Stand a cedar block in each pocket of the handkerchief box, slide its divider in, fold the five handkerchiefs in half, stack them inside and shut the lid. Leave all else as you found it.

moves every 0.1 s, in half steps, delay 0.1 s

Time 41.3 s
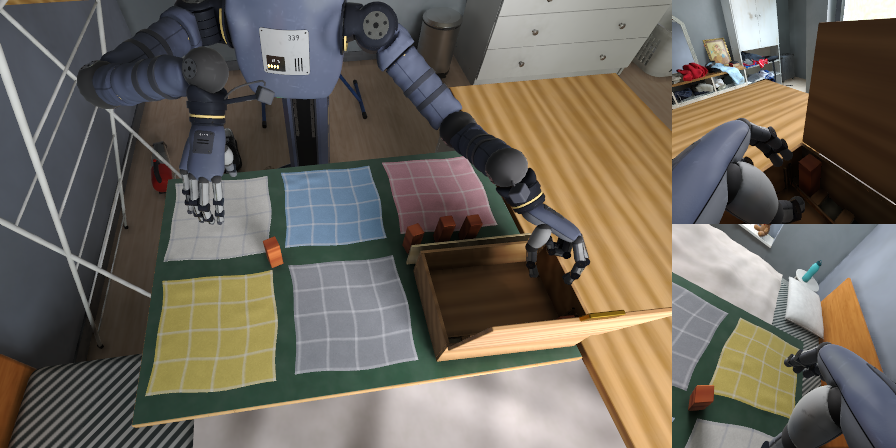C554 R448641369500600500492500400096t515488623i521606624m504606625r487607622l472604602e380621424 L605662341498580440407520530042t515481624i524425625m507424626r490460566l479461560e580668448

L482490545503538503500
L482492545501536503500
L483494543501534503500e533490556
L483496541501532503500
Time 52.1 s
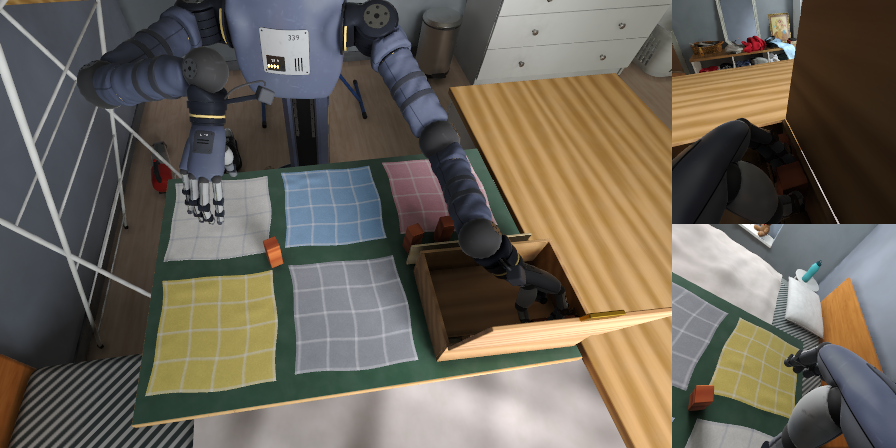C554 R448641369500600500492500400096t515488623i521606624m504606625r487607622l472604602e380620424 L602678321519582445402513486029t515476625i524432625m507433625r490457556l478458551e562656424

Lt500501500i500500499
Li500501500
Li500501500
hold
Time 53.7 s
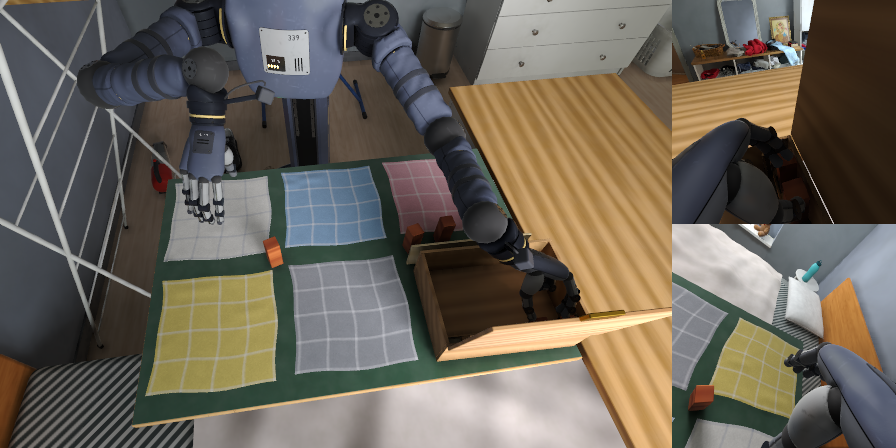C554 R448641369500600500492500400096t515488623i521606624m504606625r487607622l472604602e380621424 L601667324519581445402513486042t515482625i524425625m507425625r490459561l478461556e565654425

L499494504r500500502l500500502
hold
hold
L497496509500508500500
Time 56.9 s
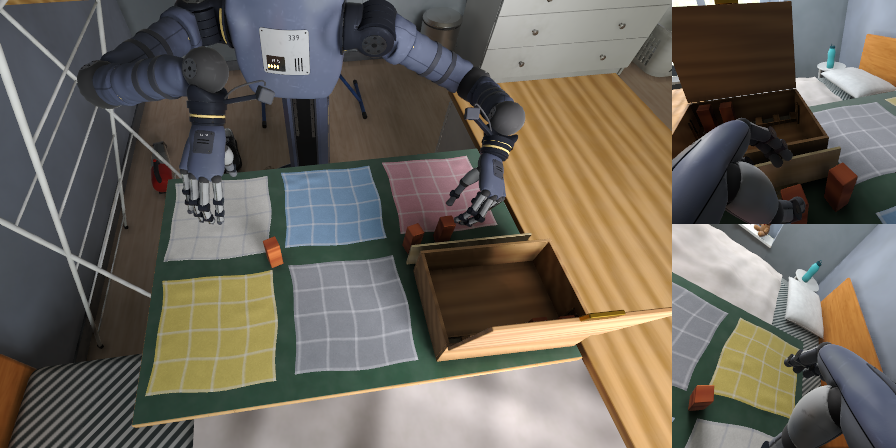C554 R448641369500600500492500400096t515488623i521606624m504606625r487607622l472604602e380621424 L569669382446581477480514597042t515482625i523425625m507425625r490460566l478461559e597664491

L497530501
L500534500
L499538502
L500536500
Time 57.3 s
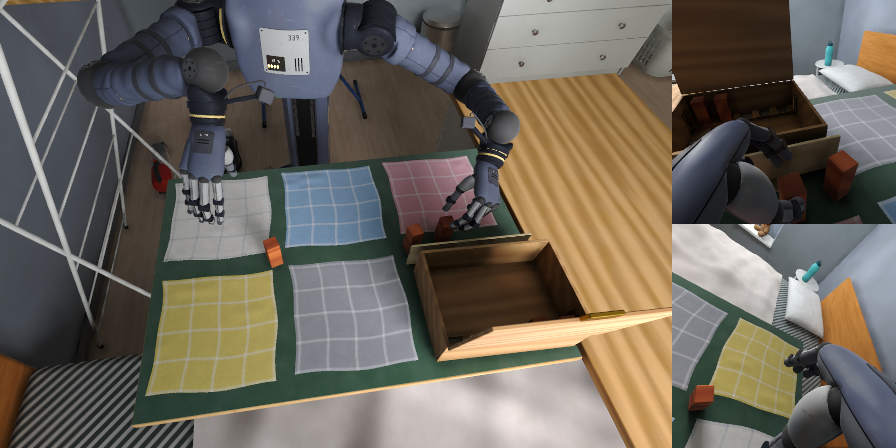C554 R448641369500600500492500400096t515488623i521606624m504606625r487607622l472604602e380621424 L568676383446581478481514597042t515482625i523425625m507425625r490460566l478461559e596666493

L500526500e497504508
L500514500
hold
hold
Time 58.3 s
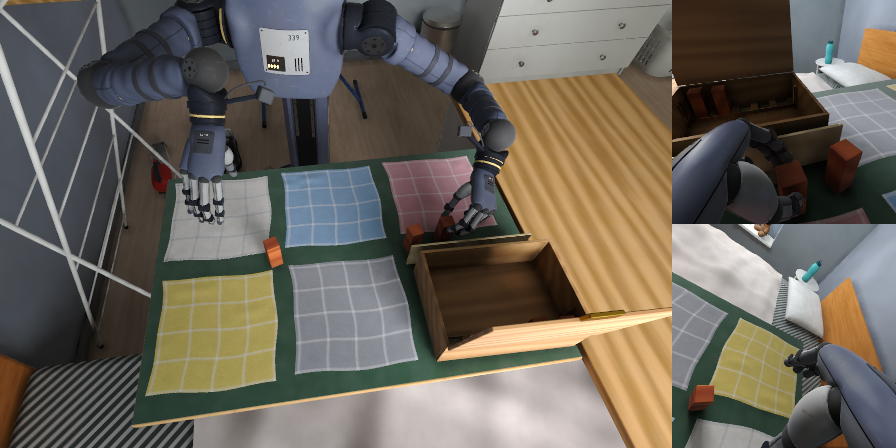C554 R448641369500600500492500400096t515488623i521606624m504606625r487607622l472604602e380621424 L568680383446581478481514597032t515477625i523429625m507430625r490460566l478461559e595668494

Lt500495500i500504500m500505500
Lt500499500i501500500m500501500
Lt501492498i500502499m499503498l501499499
Lt501485496i499505498m499506497r500500497l501499498
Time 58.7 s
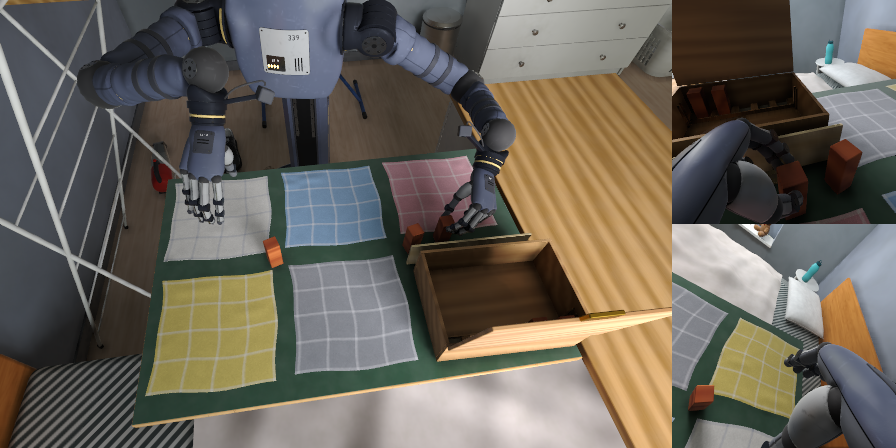C554 R448641369500600500492500400096t515488623i521606624m504606625r487607622l472604602e380621424 L568680383446581478481514597028t515475625i524431625m507433626r490460566l478461559e595668494

Lt502482495i499508498m499508497l501500497
Lt501483495r500500497l501500497
Li499508498m500509497r500500497
Lr500500497l500500498
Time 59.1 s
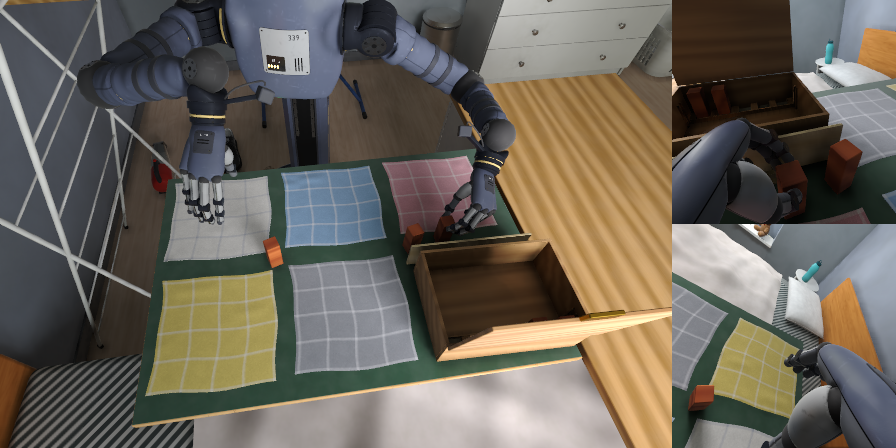C554 R448641369500600500492500400096t515488623i521606624m504606625r487607622l472604602e380621424 L568680383446581478481513597026t515473624i524432625m506433625r490460563l479461557e595668494

Lr500500497l500500498
hold
Lr500499497l500499498e494510498
Le484526492
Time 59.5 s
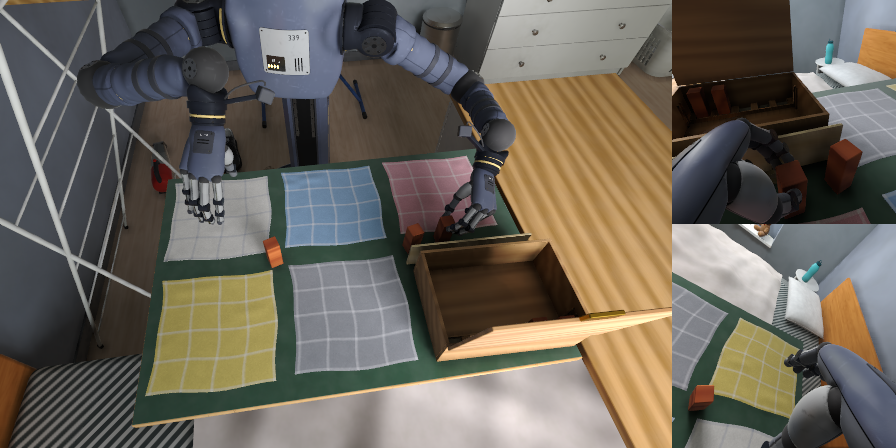C554 R448641369500600500492500400096t515488623i521606624m504606625r487607622l472604602e380621424 L568680383446581478481514597025t515473624i523432625m506433625r491460560l479461554e595668494

Le477534488
L500496500r499499498l500499498e479530488
L500486500e491514490
L500474500500498500500e502498494
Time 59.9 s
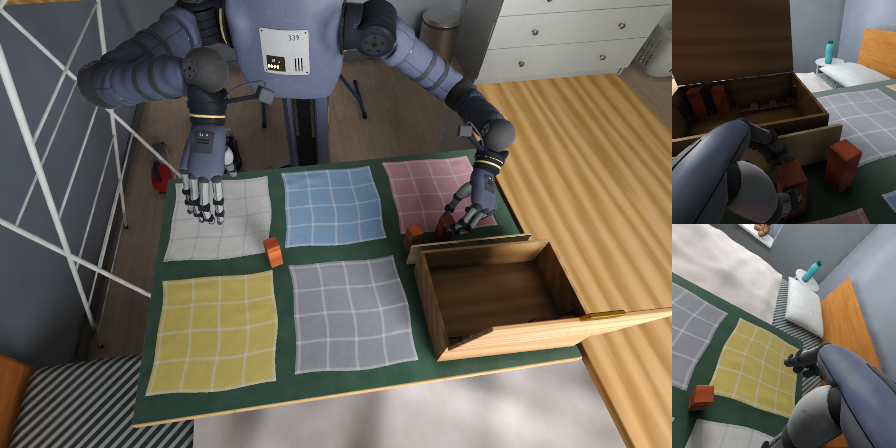C554 R448641369500600500492500400096t515488623i521606624m504606625r487607622l472604602e380620424 L568680383445581478481513597025t515473624i523432625m506433625r490459557l479460552e591674492

L500466500500496500500
L499460502500494500500r500498499l500499500
L499458502500494500500
L500458500500492500500
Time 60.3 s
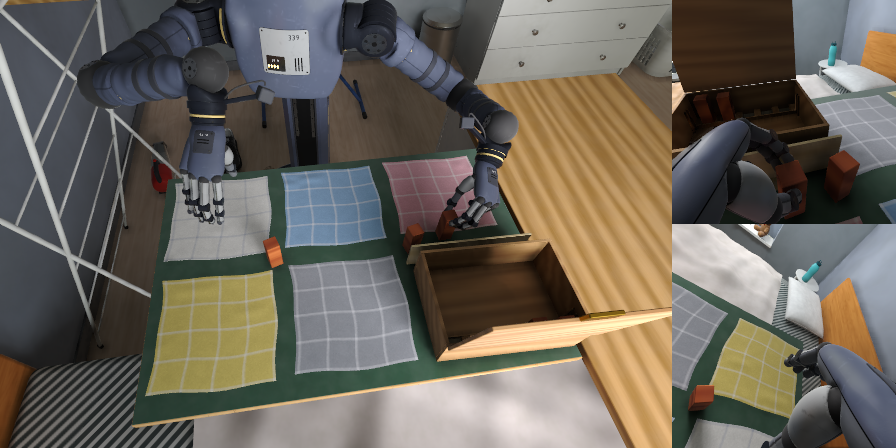C554 R448641369500600500492500400096t515488623i521606624m504606625r487607622l472604602e380620424 L568674383446581476478513597025t515473624i523432625m506433625r490458556l478459551e592672491

L501458498500488500500
L501454496500484500500
L505452493500478500500
L508450490500474500500
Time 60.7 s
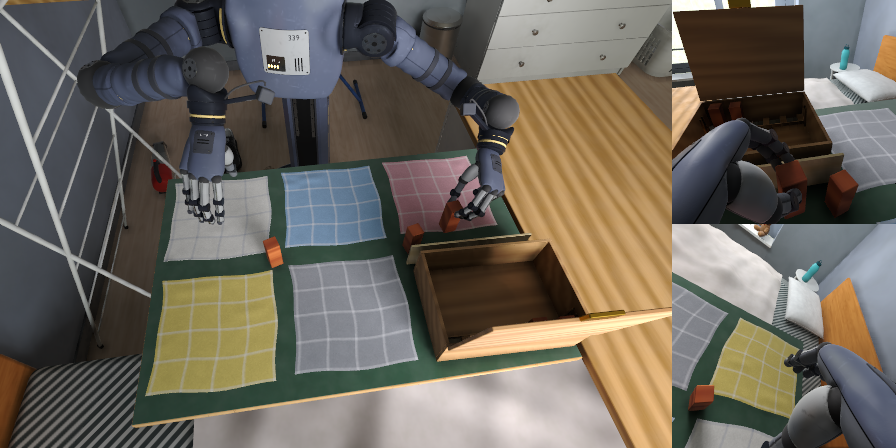C554 R448641369500600500492500400096t515488623i521606624m504606625r487607622l472604602e380621424 L568664382448581472470513594025t515473624i523432625m506433625r490457555l478458551e594669489

L507454487500470500500
L507460486500468500500
L508472484500468500500
L509482480500470500500
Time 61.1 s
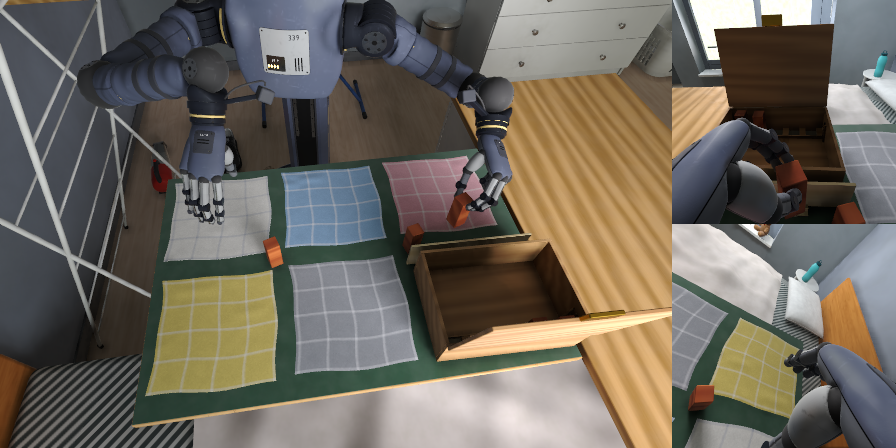C554 R448641369500600500492500400096t515488623i521606624m504606625r487607622l472604602e380621424 L570655380455581462450513586025t515473624i523432625m506433625r490457555l478458551e597664485

L509492474500470500500
L511498468500470500500
L516500461500468500500e513456469
L519500452500466500500e512450460
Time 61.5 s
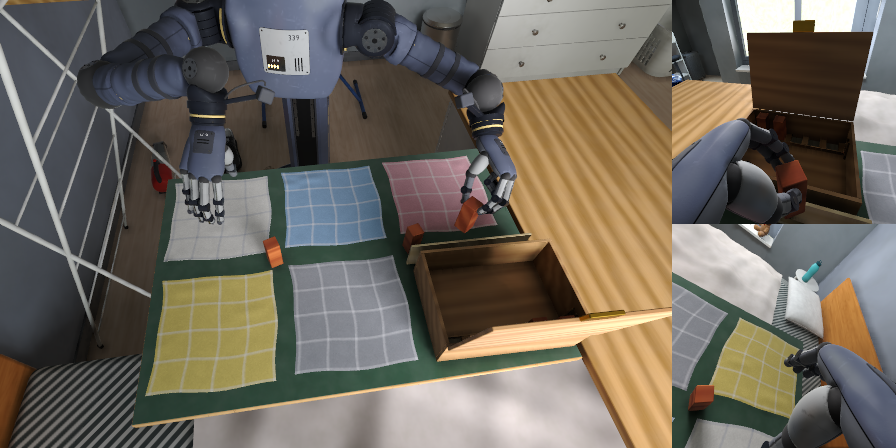C554 R448641369500600500492500400096t515488623i521606624m504606625r487607622l472604602e380621424 L573653374465581453433513573025t515473624i523432625m506433625r490457555l478458551e599658480

L522500444500466500500e502464446
L525500441500466500500e484494431
L525502437500464500500
L522502431500466500500
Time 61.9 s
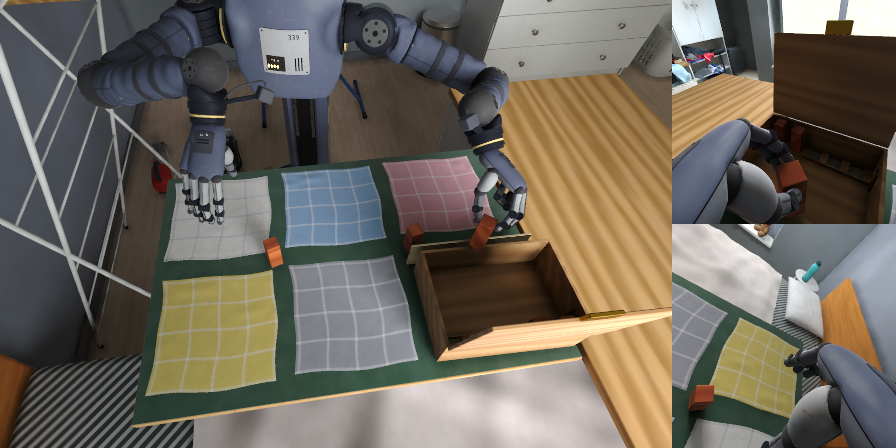C554 R448642369500600500492500400096t515488623i521606624m504606625r487607622l472604602e380621424 L579653362478581446417513554025t515473624i523432625m506433625r490457555l478458551e599651469

L518500430500466500500
L518500432500466500500
L517500434501468498500
L514502437501470498500
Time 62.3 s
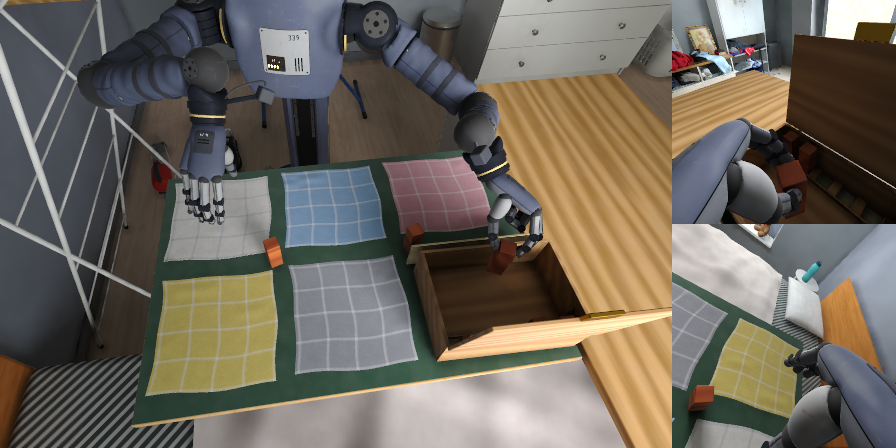C554 R448641369500600500492500400096t515488623i521606624m504606625r487607622l472604602e380620424 L584653348492581442406512531025t515473624i523432625m506433625r490457555l478458551e589656450

L510502442500472500500
L509506446498472499500
L507514451498474499500
L503528455500474500500
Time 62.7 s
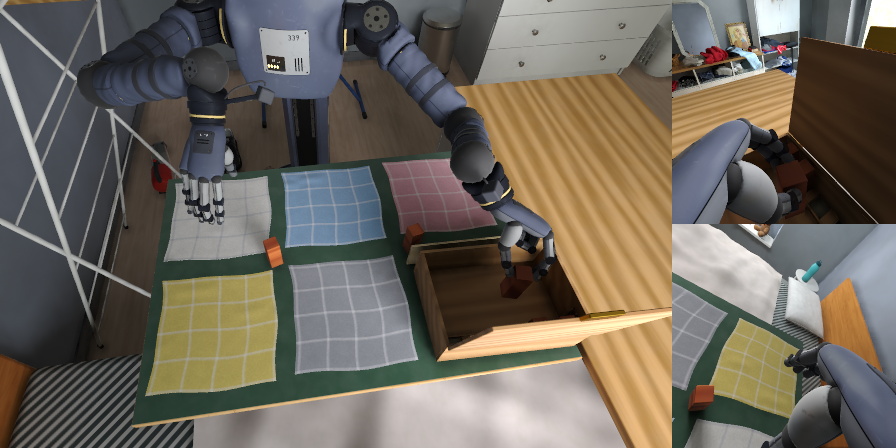C554 R448641369500600500492500400096t515488623i521606624m504606625r487607622l472604602e380620424 L587654335504581442401513510025t515473624i523432625m506433625r490457555l478458551e577656435

L503542456500474500500
L502552458500478500500
L501554466500484500500
L502550475501490498500e473496482
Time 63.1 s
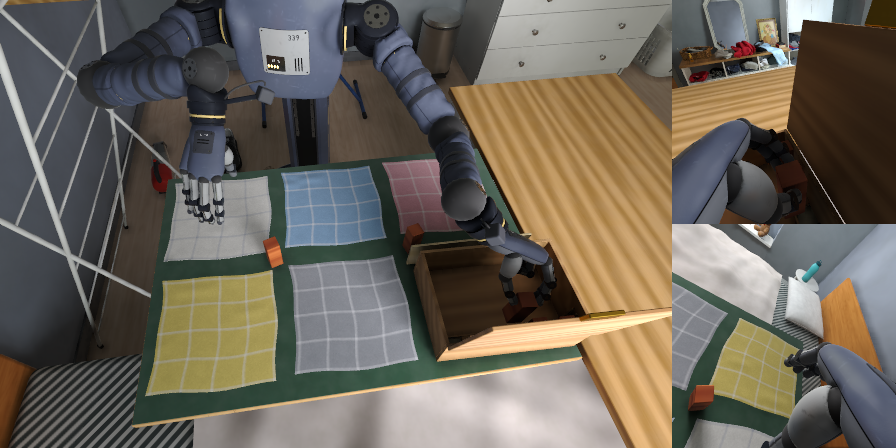C554 R448641369500600500492500400096t515488623i521606624m504606625r487607622l472604602e380621424 L589662325515582444401513493025t515473624i523432625m506433625r490457555l478458551e566654426

L502542482498494499500
L502536488
L500532494500500500500
L499522496
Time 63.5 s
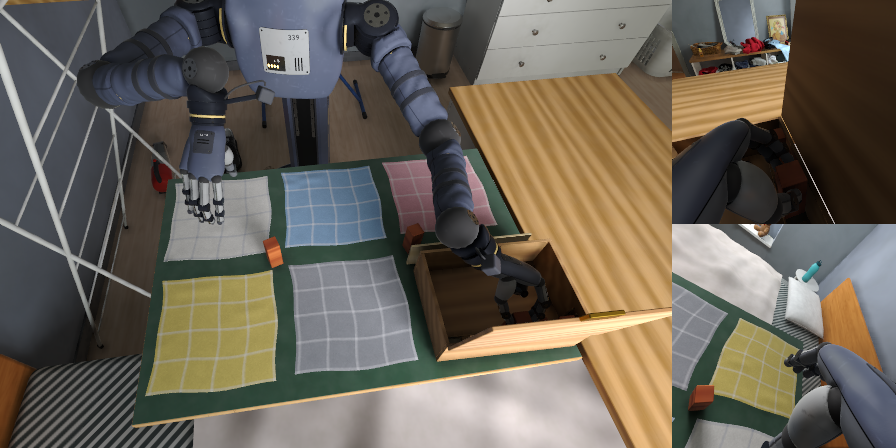C554 R448641369500600500492500400096t515488623i521606624m504606625r487607622l472604602e380620424 L589671321518581445402513487025t515473624i523432625m506433625r490457555l478458551e561654423

L499510497
L500502500
hold
hold
hold
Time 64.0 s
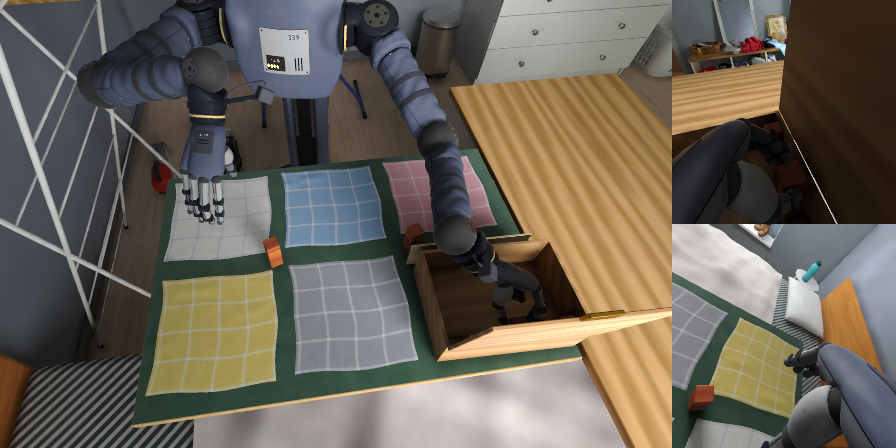C554 R448641369500600500492500400096t515488623i521606624m504606625r487607622l472604602e380620424 L589675320518581445402513488025t515473624i523432625m506433625r490457555l478458551e561655423

L499500497500502500500
hold
L498502499
L500502500
L500504500
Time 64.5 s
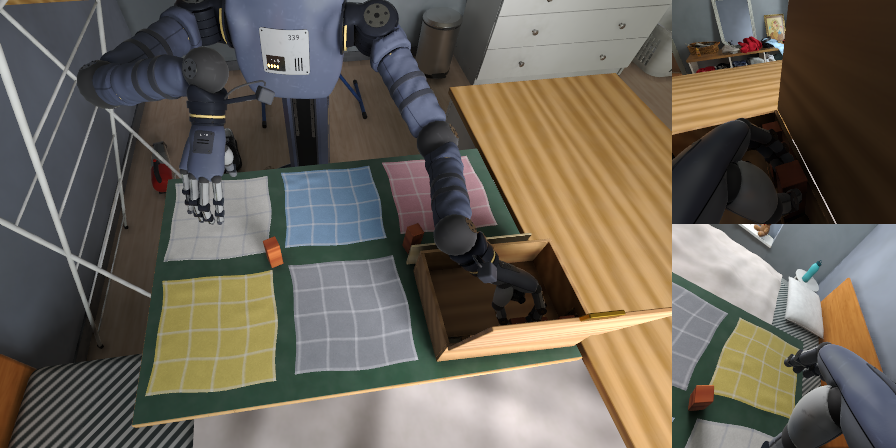C554 R448641369500600500492500400096t515488623i521606624m504606625r487607622l472604602e380620424 L589675320517582445402513489025t515473624i523432625m506433625r490457555l478458551e561655423

L500506500
L500508500
L500508500
L499508502
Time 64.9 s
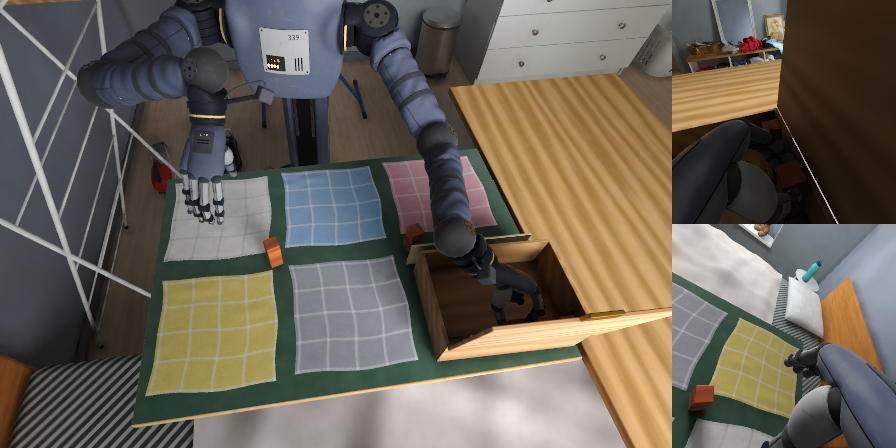C554 R448641369500600500492500400096t515488623i521606624m504606625r487607622l472604602e380620424 L589676320517582445402513488025t515473624i523432625m506433625r490457555l478458551e560656423

L499508502
L502508501
hold
hold
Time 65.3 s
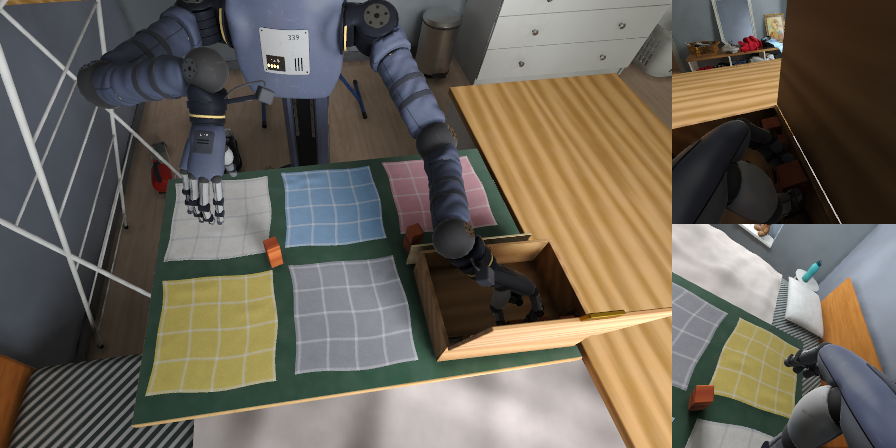C554 R448642369500600500492500400096t515488623i521606624m504606625r487607622l472604602e380620424 L589678320517582445402513488025t515473624i523432625m506433625r490457555l478458551e560656423

hold
hold
L500500500t500488497i499506499m500507498
Lt500496499i500502500m500502499
L498500499t500501500i500499500m500499500
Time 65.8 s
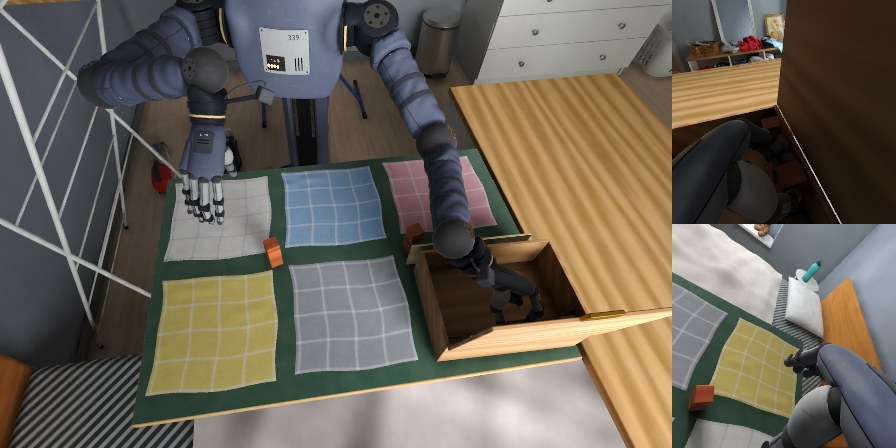C554 R448641369500600500492500400096t515488623i521606624m504606625r487607622l472604602e380620424 L589678320517582445402513488026t515473624i523432625m507433625r490457555l478458551e560656423

Lt500502500i500498500m500498500
Li500498500
Lm500499500
hold
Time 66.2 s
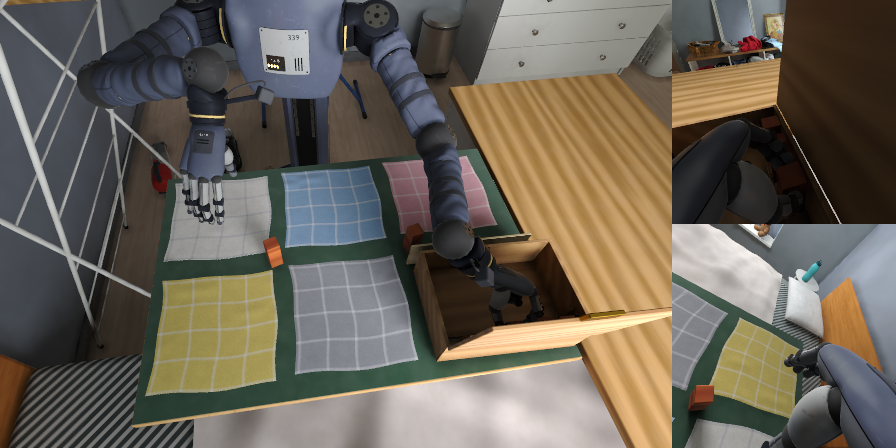C554 R448641369500600500492500400096t515488623i521606624m504606625r487607622l472604602e380620424 L589678320517581445402513488030t515475624i523430625m507431625r490457555l478458551e560656423

Li500502500
Lt500502500i500501500m500498500
L499496502
L499492502
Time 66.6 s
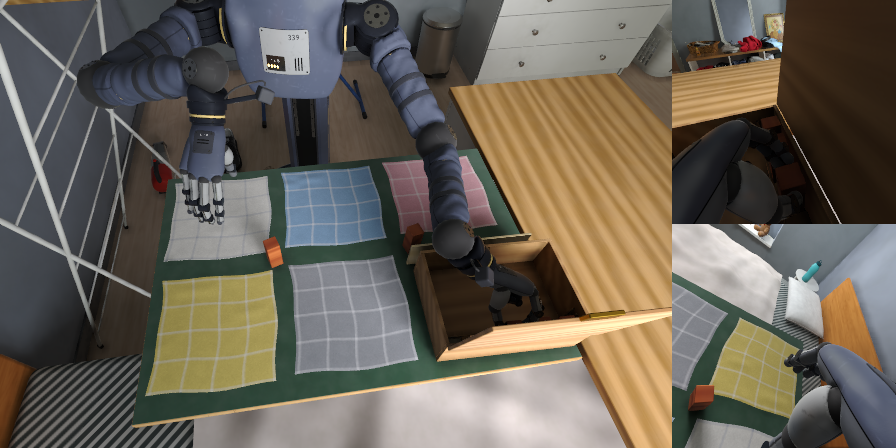C554 R448641369500600500492500400096t515488623i521606624m504606625r487607622l472604602e380620424 L589678320517581445402513488031t515476624i523431625m507430625r490457555l478458551e560656423

L499486502t500502500m500499500r500501501l500500501
L500482500
L500478500i500499500r500501503l501502502
L499474502t501504500i500495500m500496500r500501504l500501503
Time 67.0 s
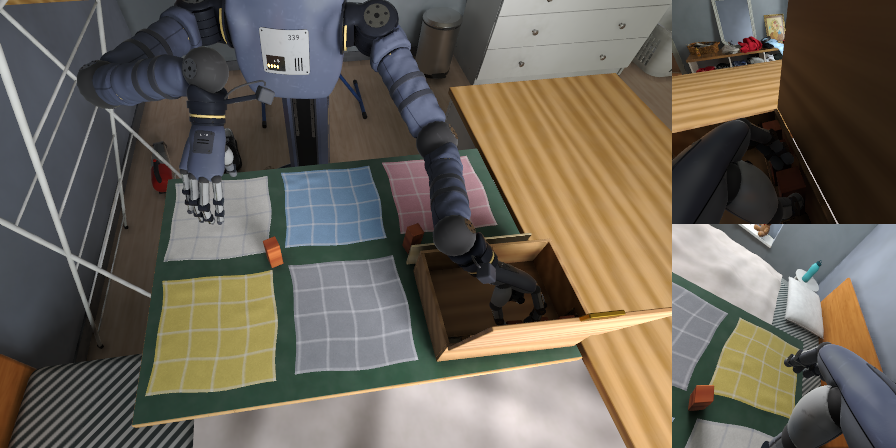C554 R448641369500600500492500400096t515488623i521606624m504606625r487607622l472604602e380620424 L589675320517581445402513489034t514478624i523430625m507429625r490458557l478458552e560656423

L499468508r500501503l501502505
L500466513i500496500r500502506
L498466516r500501505
L498468516r500501505l500500502
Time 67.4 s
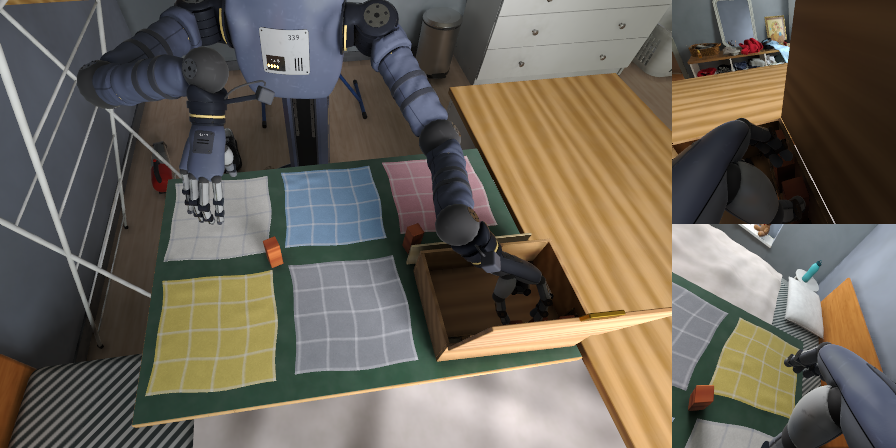C554 R448641369500600500492500400096t515488623i521606624m504606625r487607622l472604602e380620424 L589668322517581445402513488041t515481624i523425625m507425625r490460562l478460557e562654423

L500480511r500500502l500500502
Lr500500502
Lr500500501
Ll501500501
L497500501500502500500t500498500i500502500m500502500
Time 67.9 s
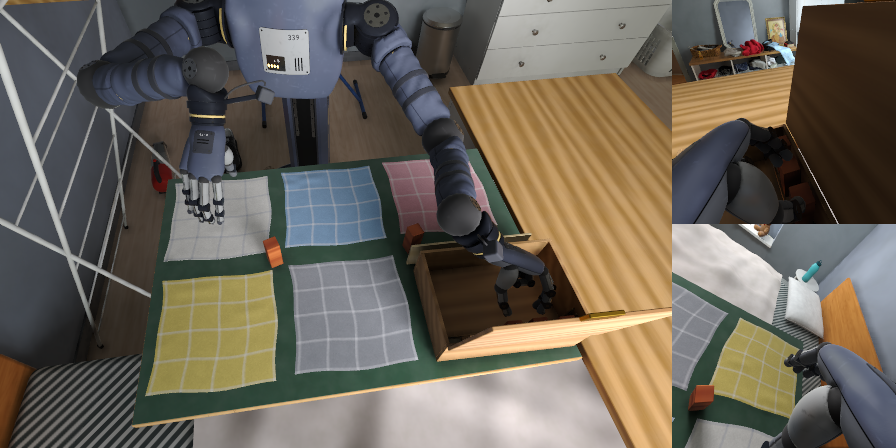C554 R448641369500600500492500400096t515488623i521606624m504606625r487607622l472604602e380620424 L589665324517582445402513488042t515482624i523425625m507425625r490460566l478460559e564654424

L493498508499508502500t500495500r500500499
L490496518501514503500t500498500r499500500e528510523
L486492527501518503500t500495499i500502500m499503499r500500499e538512530
L482490532501522503500t500501500i501500500m500501500r500500501
